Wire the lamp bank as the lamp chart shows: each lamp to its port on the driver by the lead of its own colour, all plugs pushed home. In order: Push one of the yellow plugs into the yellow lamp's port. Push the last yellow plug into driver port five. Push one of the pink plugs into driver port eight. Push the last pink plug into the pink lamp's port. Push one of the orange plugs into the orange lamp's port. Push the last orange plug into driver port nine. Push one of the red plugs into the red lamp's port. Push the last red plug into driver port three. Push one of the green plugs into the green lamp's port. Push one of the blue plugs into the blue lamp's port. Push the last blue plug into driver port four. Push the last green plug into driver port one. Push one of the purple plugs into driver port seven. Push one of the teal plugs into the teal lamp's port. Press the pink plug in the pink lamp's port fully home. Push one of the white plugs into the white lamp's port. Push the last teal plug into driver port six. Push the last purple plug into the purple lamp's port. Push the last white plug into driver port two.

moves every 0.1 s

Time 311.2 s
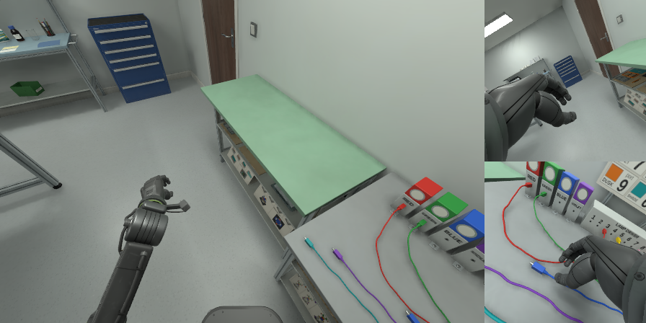C548 R618652247488597523588500547019t512523604i520555605m505556605r492534555l482533550e554594171 L439625334503585552548545424021t513478605i520443605m506444605r492466555l482467550e424627228 E500548

R488521522500505499500t501501500i500499500m500499500r500499500l500500501e498518512
R487526524500505500500t501509498i499495499m500495498r500500499l500501499e499520514
R490525518500504500500t500497502i501501501m500501501r500500501l500500501e501515511
R493521511t500503499i500498499m500498499r500501500l501500500e503509507
R497513505t499495501i501503500m500502501r500500501l500500501
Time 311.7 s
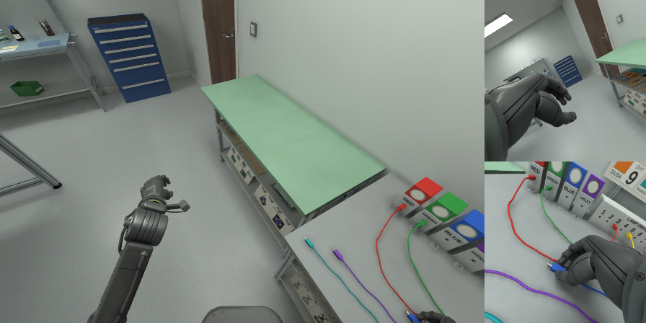C548 R614662254489597523591500542011t513528604i520552605m505553604r492534555l482533550e554600175 L439625334503585552548544424021t513478605i520443605m506444605r492466555l482467550e424626228 E500548

hold
Rt499495501i500502501
Rt500498501
Rt500502501i500499501m500499501
Rt500505500i500495500m500496501
Rt500506500i500494500
